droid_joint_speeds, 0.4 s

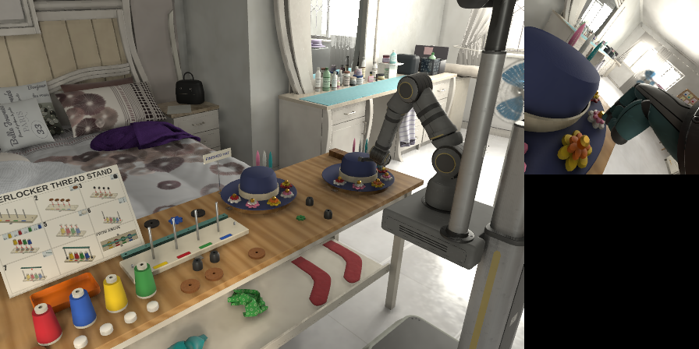R joints -1 33 -9 128 72 -47 -14, 446 -190 99, 21 -32 -92, 30 -88 37, 0, tips 18 37 67, 15 38 104, 5 37 62. Torso joints 549. Base. Camera -484 1195 784, 72 -56 -40, -62 -78 -2

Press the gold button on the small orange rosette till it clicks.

[-0.06, 0.15, 0.06, -0.08, 0.16, -0.10, 0.06, 1.00, 0.000, 0.000, 0.000, 0.000, -0.001, 0.002, 0.000, 0.000, 0.000, 0.000, 0.000, 0.000, 0.000]
